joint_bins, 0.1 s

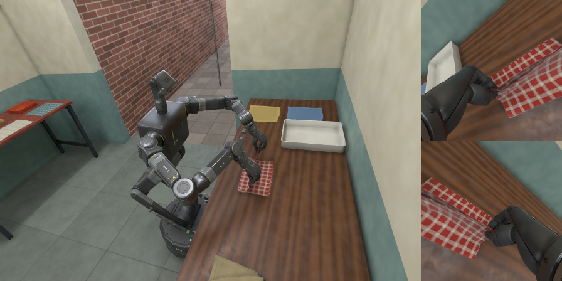R joints 78 35 -71 101 55 -85 62, 530 -114 105, -15 5 -99, 99 1 -15, 0, tips 19 40 124, 22 55 126, 3 53 126, -13 48 122, -28 49 109. L joints 82 36 -76 101 57 -83 64, 530 117 105, -16 -5 -99, -99 0 16, 0, tips 16 -41 124, 22 -53 127, 4 -49 125, -13 -47 122, -28 -49 109. Torso joints 253. Base. Camera 709 -959 986, -33 74 -58, 94 31 -13

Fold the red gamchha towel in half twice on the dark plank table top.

128 127 126 125 128 131 127 0 128 128 128 128 128 128 128 128 128 128 128 128 128 128 128 127 127 127 125 127 130 127 0 128 128 128 128 128 128 128 128 128 128 128 128 128 128 128 128 128 128 128
